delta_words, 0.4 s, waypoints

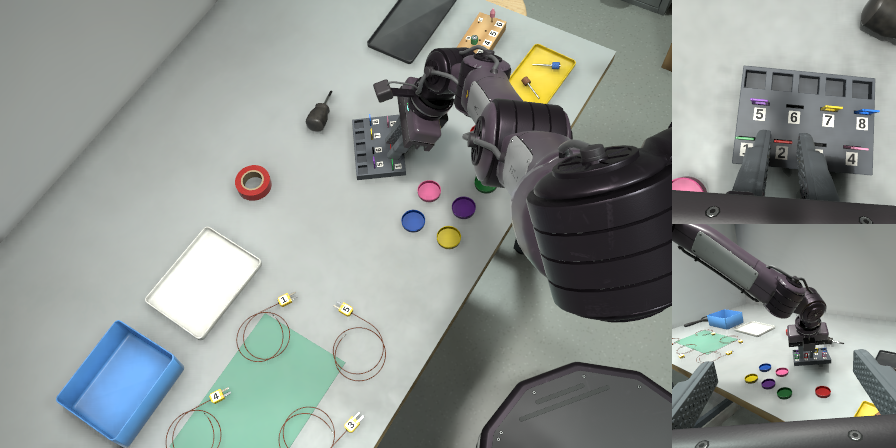R 425 865 676, -100 7 -4, -4 -1 100, 110. L -17 1092 714, -45 89 -3, -7 0 100, 21. Camera 1125, -10 88 46, 99 11 0

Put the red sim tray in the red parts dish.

R right 0 tipaway 0 L left 1 away 1 tipaway 0 close 11
